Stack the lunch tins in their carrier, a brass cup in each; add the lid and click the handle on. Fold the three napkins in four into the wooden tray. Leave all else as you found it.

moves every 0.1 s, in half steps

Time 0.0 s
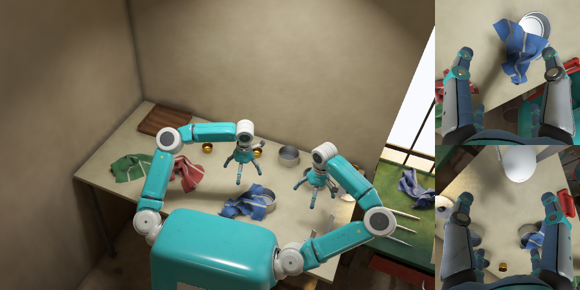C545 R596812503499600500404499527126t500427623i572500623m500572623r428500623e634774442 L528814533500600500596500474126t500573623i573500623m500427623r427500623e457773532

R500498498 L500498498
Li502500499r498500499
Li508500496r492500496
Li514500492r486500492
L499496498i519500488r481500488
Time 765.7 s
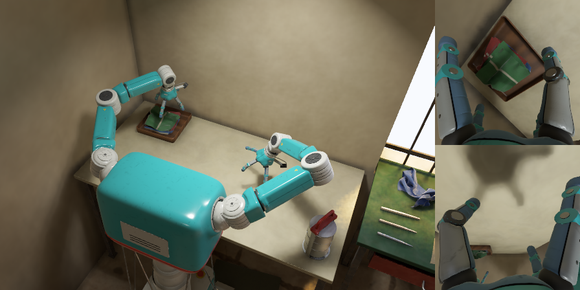C545 R543838557455588513419466452110t500438623i596500608m500562623r404500608e589761487 L441821647496597524592514463126t500573624i587500615m500427623r412500615e385776592

Lr515500508
Li492500504
hold
hold
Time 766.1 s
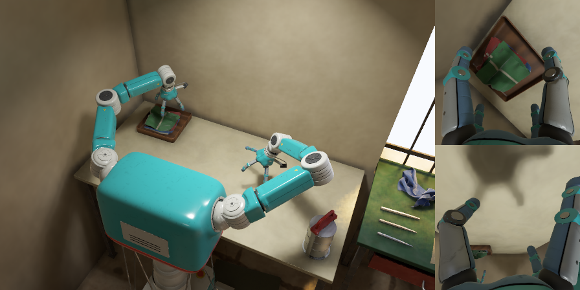C545 R543838557455588513419466452110t500438623i596500608m500562623r404500608e589761487 L441821647496597524592514463126t500573624i574500623m500427623r427500623e385776592

L496498501t500496499i495500500m500505500r505500500
L493500503t500488499i487500500m500513500r512500500
L488502506499500498500i488500500m500512500r511500500
L486504507t500490500i489500500m500511500r511500500
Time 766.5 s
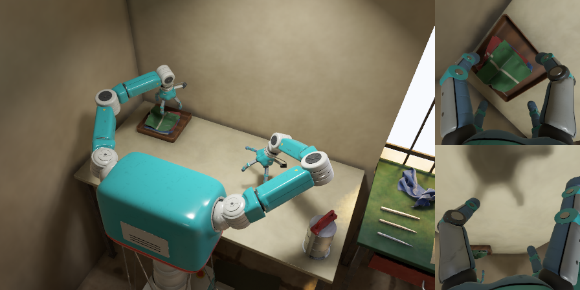C545 R543838557455588513419466452110t500438623i596500608m500562623r404500608e589761487 L439821648497597524592512462109t500561623i561500623m500439623r438500624e384776592

L486504509499500496500t500493500i489500500m500511500r511500500
L486504509t500494500i489500500m500512500r511500500
L484504508499500498500t500495500i489500500m500511500r510500500
L484504508499500498500t500495500i489500500m500511500r511500500
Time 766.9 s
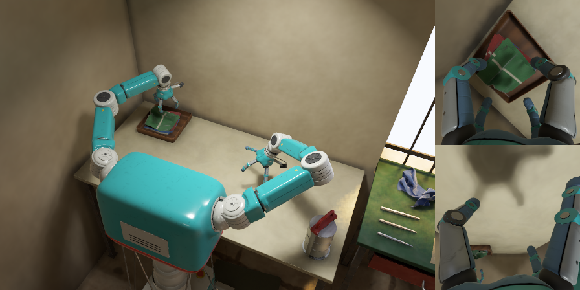C545 R543838557455588513419466452110t500438623i596500608m500562623r404500608e589761487 L436823651499597523592510462089t500554623i549500623m500452623r450500624e382777592

L484504508499500496500t500493500i488500500m500512500r511500500
L484506508t500492500i488500500m500512500r511500500
L484506508499500496500t500491500i488500500m500512500r512500500
L486504509t500491500i488500500m500512500r512500500
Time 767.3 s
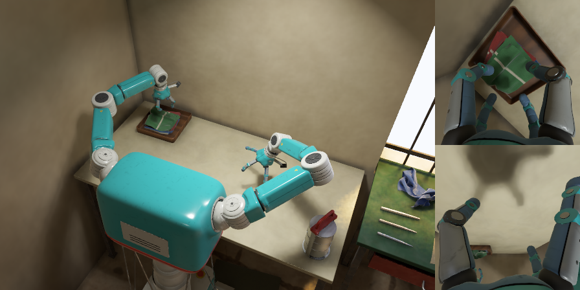C545 R543838557455588513419466452110t500438623i596500608m500562623r404500608e589761487 L433825653502598522592507462065t500544623i535500623m500465623r463500624e380779592

L486504509499500498500t500489500i487500500m500513500r513500500
L484506508499500498500t500488500i488500500m500511500r513500500
L484506508499500496500t500488500i494500500m500506500r506500500
L484504508t500488500i495500500m500504500r506500500
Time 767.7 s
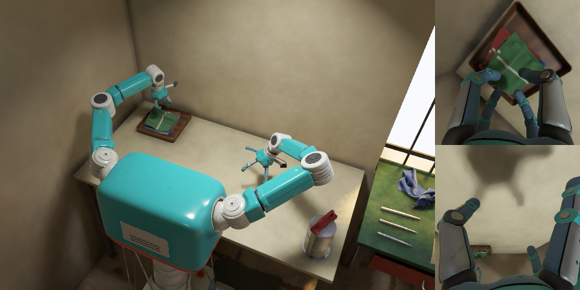C545 R543838557455588513419466452110t500438623i596500608m500562623r404500608e589761487 L430827655504598521592504462040t500530623i524500624m500477624r475500624e378780592

L484502508499500496500t500498499i495500498m500505498r506500498
L486504509t500492497i484500494m500515494r516500494
L486506509499502498500t500497499i498500499m500501499r502500499
L486506509499502498500t500491498i491500496m500509496r510500496
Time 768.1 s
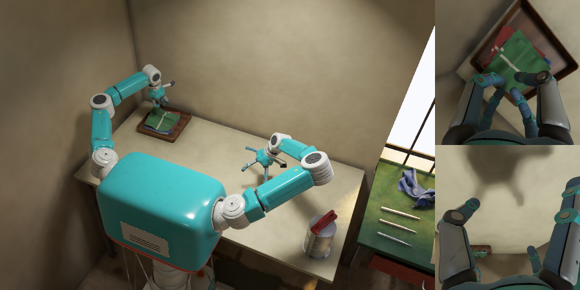C545 R543838557455588513419466452110t500438623i596500608m500562623r404500608e589761487 L427828657506598520592502461025t500523622i515500621m500484621r484500621e377781592

L484506508499500496500t500501502i507500503m500493503r493500503
L484506508t500499500i499500500m500501500r501500500
L486508509499500496500t500501502i507500503m500493503r492500503
L488508507
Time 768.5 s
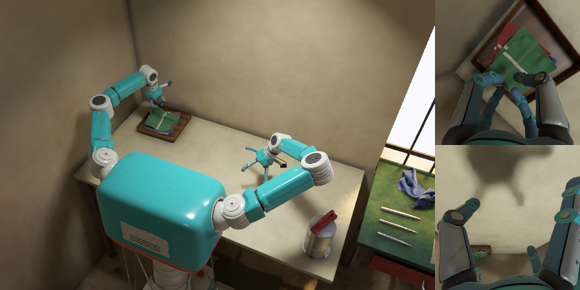C545 R543838557455588513419466452110t500438623i596500608m500562623r404500608e589761487 L424831660509598519592499461027t500522623i518500622m500482622r482500622e376782591

L488510507t500500501
L488510507
L490510508r499500500
L490510508i501500500
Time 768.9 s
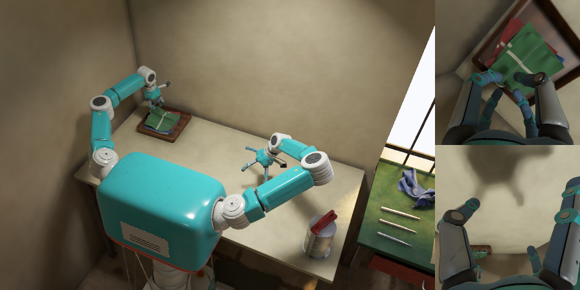C545 R543838557455588513419466452110t500438623i596500608m500562623r404500608e589761487 L421833662509598519592499461030t500522623i521500623m500479623r478500623e376784592

L490512506
L490514506
L492514506
L492514506
